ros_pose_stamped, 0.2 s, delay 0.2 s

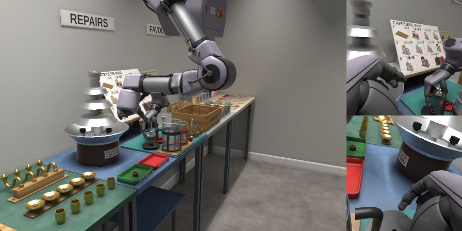R 293 -166 74, -27 16 -95, 50 87 0, 29, tips 16 16 125, 23 75 126, 5 44 74, -11 40 66, -27 38 60. L 200 82 241, -6 -73 -68, -92 31 -25, 96, tips 15 11 123, 26 -103 125, 5 -104 125, -16 -104 122, -40 -101 104. Base. Camera -425 1047 513, 42 -88 -23, -90 -44 1
right_pose: {position: {x: 0.2931, y: -0.1660, z: 0.0742}, orientation: {x: -0.255, y: -0.954, z: -0.040, w: 0.154}}
right_gripper: {position: 0.0286}
right_thumb: {thumb_x: 0.0156, thumb_y: 0.0156, thumb_z: 0.1248}
right_index: {index_x: 0.0230, index_y: 0.0749, index_z: 0.1259}
right_middle: {middle_x: 0.0050, middle_y: 0.0436, middle_z: 0.0742}
right_ring: {ring_x: -0.0113, ring_y: 0.0401, ring_z: 0.0664}
right_little: {little_x: -0.0271, little_y: 0.0377, little_z: 0.0596}
left_pose: {position: {x: 0.2003, y: 0.0824, z: 0.2413}, orientation: {x: 0.493, y: -0.772, z: 0.319, w: 0.242}}
left_gripper: {position: 0.0960}
left_thumb: {thumb_x: 0.0151, thumb_y: 0.0108, thumb_z: 0.1234}
left_index: {index_x: 0.0256, index_y: -0.1027, index_z: 0.1254}
left_middle: {middle_x: 0.0050, middle_y: -0.1042, middle_z: 0.1253}
left_ring: {ring_x: -0.0159, ring_y: -0.1042, ring_z: 0.1217}
left_little: {little_x: -0.0396, little_y: -0.1013, little_z: 0.1035}
base: {forward: 0.0000, left: 0.0000, turn_left: 0.000}

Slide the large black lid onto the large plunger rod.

right_pose: {position: {x: 0.2930, y: -0.1658, z: 0.0652}, orientation: {x: -0.257, y: -0.953, z: -0.040, w: 0.152}}
right_gripper: {position: 0.0259}
right_thumb: {thumb_x: 0.0146, thumb_y: 0.0181, thumb_z: 0.1246}
right_index: {index_x: 0.0229, index_y: 0.0749, index_z: 0.1258}
right_middle: {middle_x: 0.0050, middle_y: 0.0435, middle_z: 0.0752}
right_ring: {ring_x: -0.0113, ring_y: 0.0401, ring_z: 0.0663}
right_little: {little_x: -0.0271, little_y: 0.0377, little_z: 0.0602}
left_thumb: {thumb_x: 0.0152, thumb_y: 0.0109, thumb_z: 0.1241}
left_index: {index_x: 0.0258, index_y: -0.1044, index_z: 0.1255}
left_middle: {middle_x: 0.0050, middle_y: -0.1044, middle_z: 0.1253}
left_ring: {ring_x: -0.0160, ring_y: -0.1043, ring_z: 0.1217}
left_little: {little_x: -0.0394, little_y: -0.1016, little_z: 0.1039}
base: {forward: 0.0001, left: 0.0001, turn_left: 0.000}
